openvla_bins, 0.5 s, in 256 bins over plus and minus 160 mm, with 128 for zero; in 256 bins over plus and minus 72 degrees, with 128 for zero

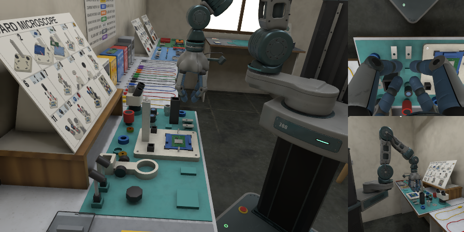R 55 -72 855, -7 90 43, -71 25 -65, 26, tips 0 -22 158, 23 0 157, 0 22 157, -22 0 157. Base. Camera 1215, 7 -90 -43

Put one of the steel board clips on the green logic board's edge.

131 165 171 128 127 128 43 128 128 128 128 128 128 128 128 128 128 128 128 128 128 128
